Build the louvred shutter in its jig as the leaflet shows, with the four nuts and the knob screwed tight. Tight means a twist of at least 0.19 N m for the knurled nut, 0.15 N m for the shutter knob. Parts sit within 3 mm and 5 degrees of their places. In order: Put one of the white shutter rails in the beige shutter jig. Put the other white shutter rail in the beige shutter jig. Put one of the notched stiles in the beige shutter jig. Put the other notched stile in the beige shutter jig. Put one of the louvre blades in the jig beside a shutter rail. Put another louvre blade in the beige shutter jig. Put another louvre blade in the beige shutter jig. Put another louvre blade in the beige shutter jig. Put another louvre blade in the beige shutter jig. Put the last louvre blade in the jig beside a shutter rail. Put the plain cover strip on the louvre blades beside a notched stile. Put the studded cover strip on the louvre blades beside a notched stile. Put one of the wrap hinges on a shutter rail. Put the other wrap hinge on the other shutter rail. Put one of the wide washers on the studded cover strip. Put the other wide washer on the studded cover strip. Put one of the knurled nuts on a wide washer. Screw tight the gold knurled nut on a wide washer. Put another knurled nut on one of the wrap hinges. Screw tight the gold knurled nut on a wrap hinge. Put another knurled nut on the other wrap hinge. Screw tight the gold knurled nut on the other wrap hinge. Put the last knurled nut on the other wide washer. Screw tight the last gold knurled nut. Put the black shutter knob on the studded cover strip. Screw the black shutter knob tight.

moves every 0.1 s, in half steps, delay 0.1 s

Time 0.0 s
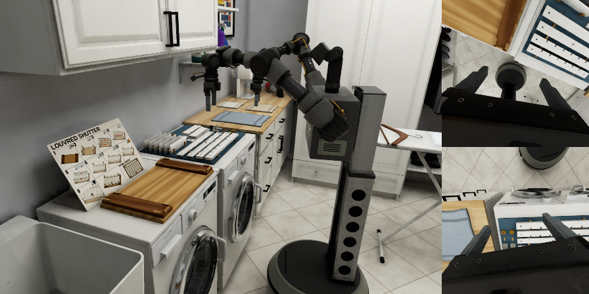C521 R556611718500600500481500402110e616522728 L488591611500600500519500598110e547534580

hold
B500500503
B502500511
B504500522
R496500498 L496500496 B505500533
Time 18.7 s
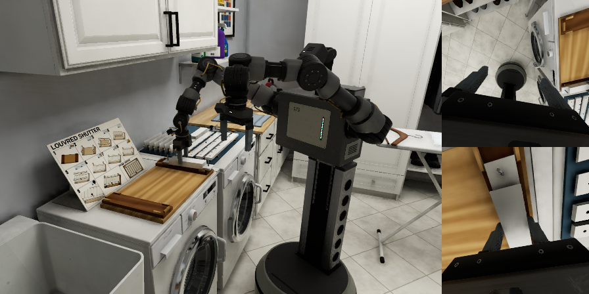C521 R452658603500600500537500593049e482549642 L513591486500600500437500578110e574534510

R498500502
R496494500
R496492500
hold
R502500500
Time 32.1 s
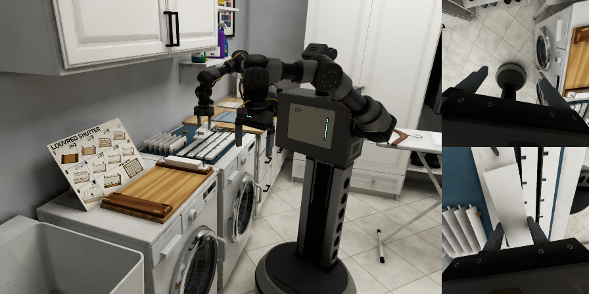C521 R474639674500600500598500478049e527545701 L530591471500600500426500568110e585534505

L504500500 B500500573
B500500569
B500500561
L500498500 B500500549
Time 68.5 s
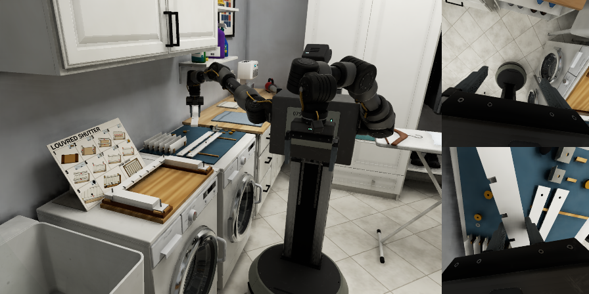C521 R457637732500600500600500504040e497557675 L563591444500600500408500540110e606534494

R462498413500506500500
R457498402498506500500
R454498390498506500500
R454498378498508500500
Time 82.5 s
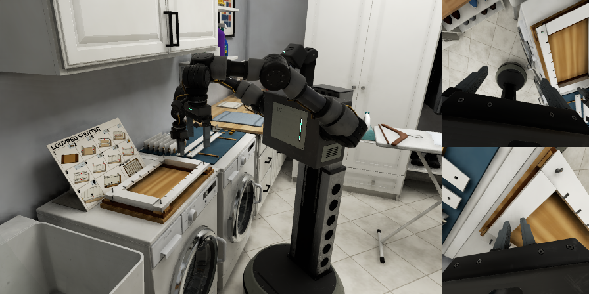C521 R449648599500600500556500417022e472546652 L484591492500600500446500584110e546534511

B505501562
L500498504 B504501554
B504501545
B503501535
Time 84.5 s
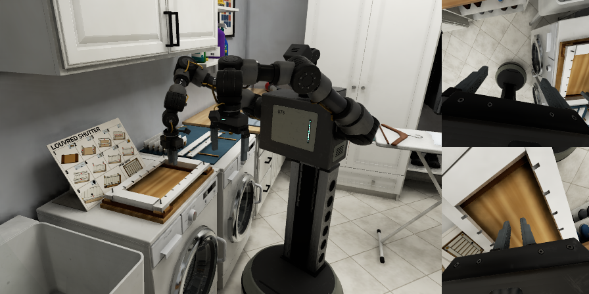C521 R443648576500600500577500436022e457547626 L507591465500600500428500569110e565534497

R456500616500492500500
R456500620502492500500
R454500624502490502500
R454500624502490502500
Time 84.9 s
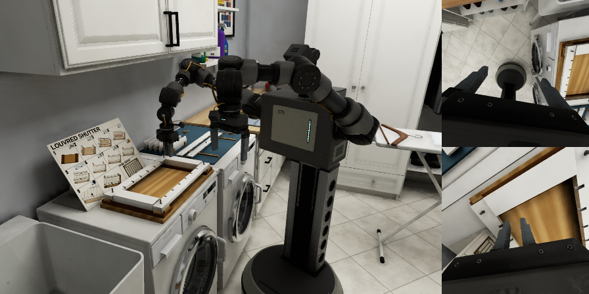C521 R435648600500600500580500440022e460551647 L507591465500600500428500569110e565534497

R454500624502492500500
R454500624502492500500e529518566
R454500624502490500500e530510556
R454498624502490502500e527508545
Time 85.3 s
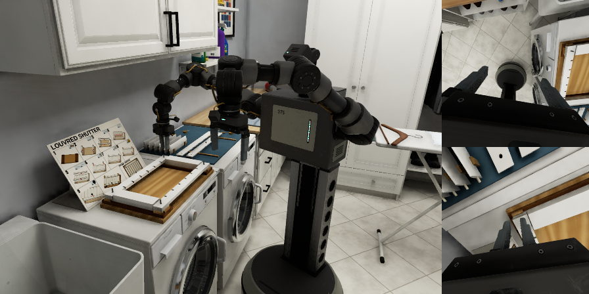C521 R425648625500600499584499446022e465558664 L507591465500600500428500569110e565534497

R454498624502492500500
R454498624502492500500
R454498624502492502500
R451498625502490502500
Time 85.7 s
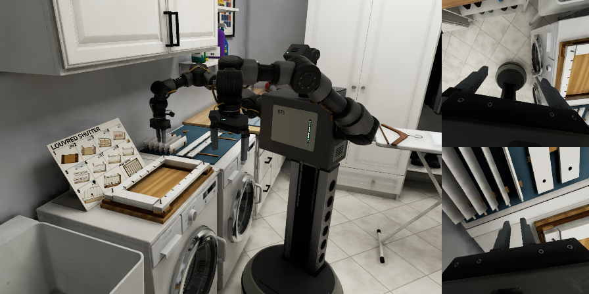C521 R416648649501600499588499452022e470560672 L507591465500600500428500569110e565534497

R451498625504490502500
R454498624504492500500
R454496618502492502500
R457496612502492502500
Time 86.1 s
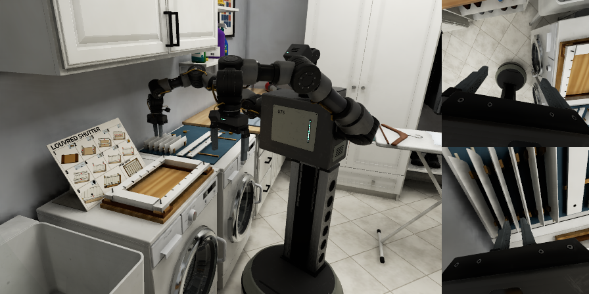C521 R407649674501600499591499457022e468561671 L507591465500600500428500569110e565534497

R463498596502494502500
R469496581502496502500
R475496562502496502500
R481496544502496502500
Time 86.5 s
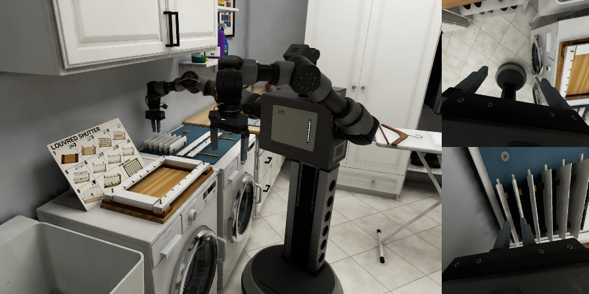C521 R401648693500600499592499461022e461568663 L507591465500600500428500569110e565534497

R489498523
R495498509
hold
hold
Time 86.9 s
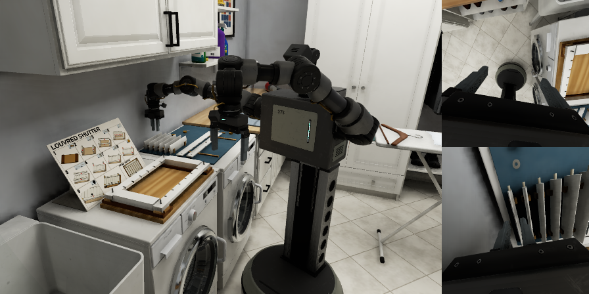C521 R399648697500600500593500463022e459573662 L507591465500600500428500569110e565534497

hold
hold
R500514498
R500530498
R502544500
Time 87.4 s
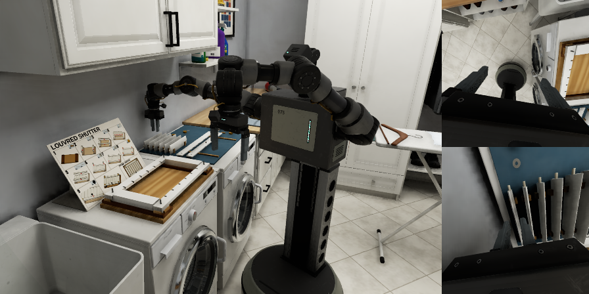C521 R399650697500600500593500463022e459573662 L507591465500600500428500569110e565534497

R500548500
R500548498
R500540498
R500528500500500500500
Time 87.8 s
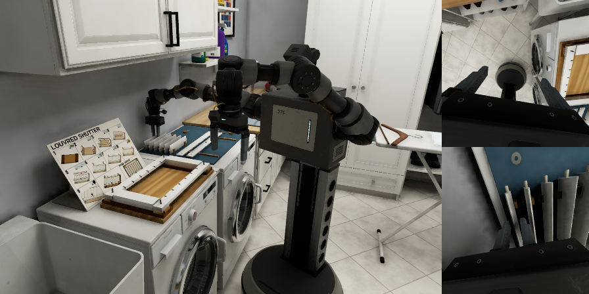C521 R399660697500600500593500463022e459578663 L507591465500600500428500569110e565534497

R500520500
hold
hold
hold
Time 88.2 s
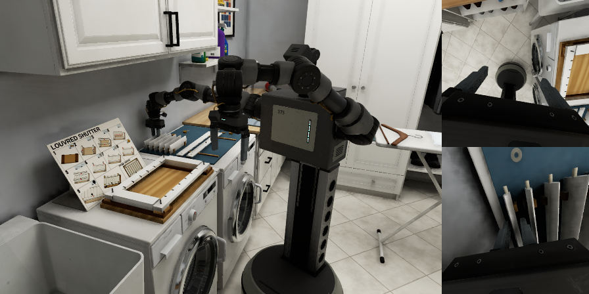C521 R398663697500600500593500463022e459581663 L507591465500600500428500569110e565534497

hold
R500500500500500500478
hold
hold
hold
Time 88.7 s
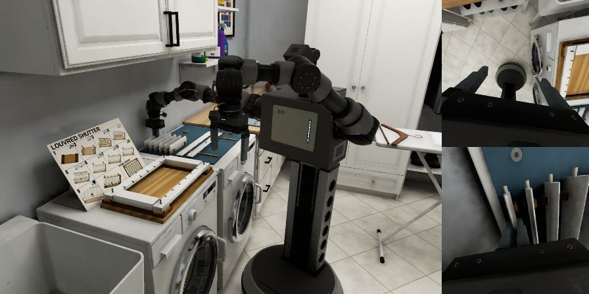C521 R398663697500600500593500463008e459581663 L507591465500600500428500569110e565534497

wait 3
R500474500
R502448498
R511420493
R521410490
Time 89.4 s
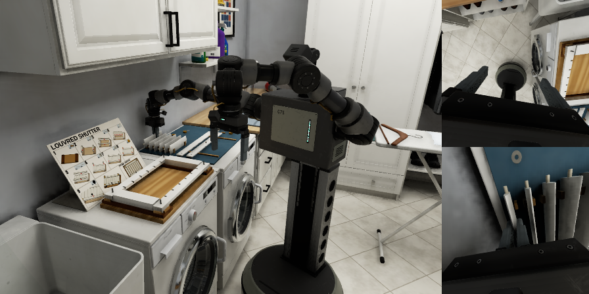C521 R398659697500600499593500463008e459578663 L507591465500600500428500569110e565534497

R536428486
R546458481
R553478480
R551482480
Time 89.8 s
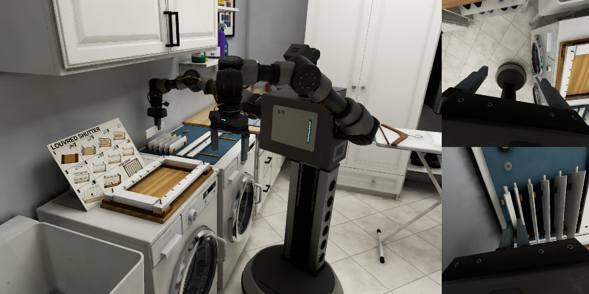C521 R404645694499600500593501462008e464566667 L507591465500600500428500569110e565534497

R555484478e554468555
R563490475e562462553
R570494472e569458550
R576496468
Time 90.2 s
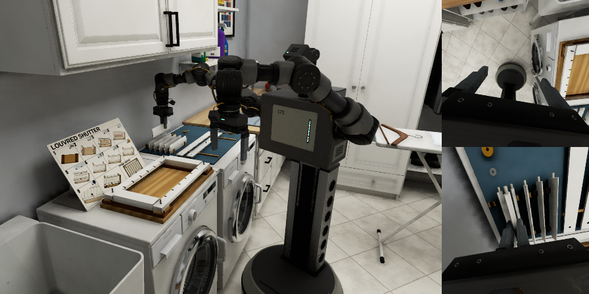C521 R415642690500600500593500462008e476559678 L507591465500600500428500569110e565534497

R589496464
R610498456
R622498452
R624498452
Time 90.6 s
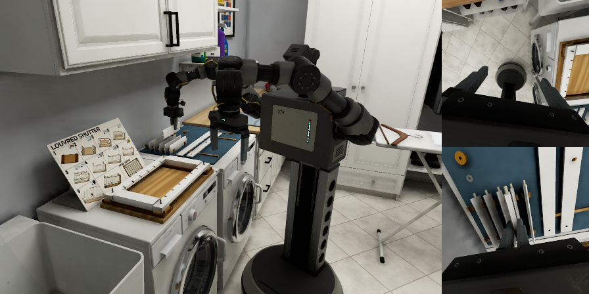C521 R433642683499600500593501462008e492552689 L507591465500600500428500569110e565535498

R610498456
R591498464
R557498476
R525500489
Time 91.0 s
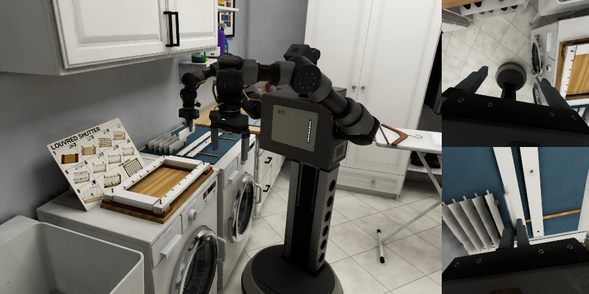C521 R456642674499600500593501462008e508548696 L507591465500600500428500569110e565535498

hold
hold
hold
R500498500
